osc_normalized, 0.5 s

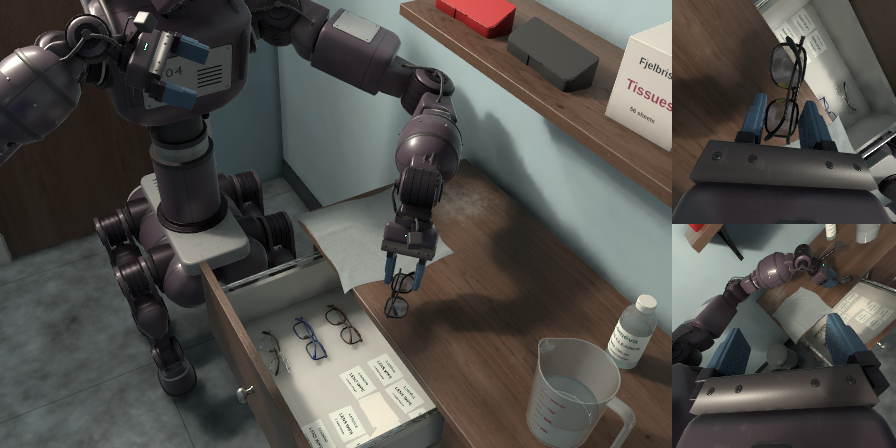R 469 -61 1255, 43 82 -38, 80 -54 -27, 94. L 776 189 919, 38 -38 -84, -72 -70 -1, 41. Camera 1466 -337 1826, -65 36 -67, 48 88 1

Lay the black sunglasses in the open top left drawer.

[0.000, 0.000, 0.000, 0.000, 0.000, 0.000, -1.00, -0.056, -0.364, -0.012, 0.003, -0.007, 0.568, 0.16]
